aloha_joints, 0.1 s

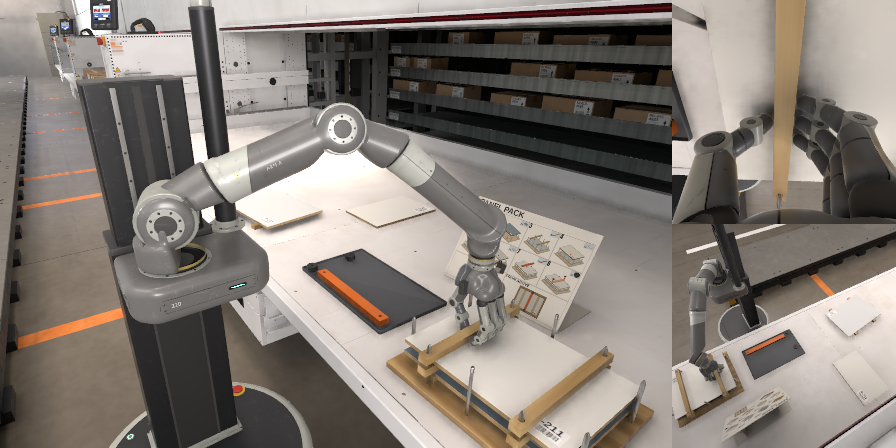R joints -73 62 -14 70 0 58 38, 359 617 663, 2 0 -100, 100 4 2, 30, tips 0 -28 176, 30 25 178, 0 25 178, -30 25 178. Torso joints 624. Base. Camera 948 -161 1342, -78 49 -39, 54 84 -1
[-1.270, 1.078, -0.252, 1.213, 0.003, 1.019, 0.658, 0.19, 0.000, -0.028, 0.176, 0.030, 0.025, 0.178, 0.000, 0.025, 0.178, -0.030, 0.025, 0.178, 0.624, 0.000, 0.000, 0.000]

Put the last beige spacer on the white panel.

[-1.270, 1.078, -0.253, 1.214, 0.003, 1.018, 0.658, 0.26, 0.000, -0.033, 0.175, 0.030, 0.029, 0.178, 0.000, 0.029, 0.178, -0.030, 0.029, 0.178, 0.624, 0.000, 0.000, 0.000]
